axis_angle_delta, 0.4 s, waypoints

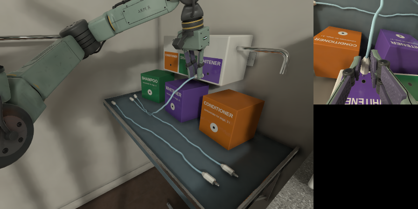R 753 -177 249, 25 -7 -97, 27 96 0, 17. Base. Camera 228 -376 382, 73 53 -43, 58 -82 -2

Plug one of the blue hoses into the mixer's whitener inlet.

position: 1.7 -0.5 0.0; rotation: 0.00 0.00 1.00 0.5; gripper: 0.0
base: 0.0 0.0 0.0
